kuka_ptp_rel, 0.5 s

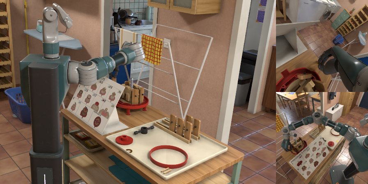R joints 104 45 -118 59 136 -60 -58, 660 -268 210, -5 -6 -100, 51 86 -7, 3, tips 15 38 124, 23 56 125, 7 57 125, -10 43 56, -22 42 51. Torso joints 750. Base. Camera -1501 -371 903, 94 -3 -35, -1 -100 5

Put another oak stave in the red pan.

PTP_REL {A1 -3.12, A2 -0.34, A3 2.30, A4 -7.65, A5 0.43, A6 -2.66, A7 -3.25}
GRIP(0.0)
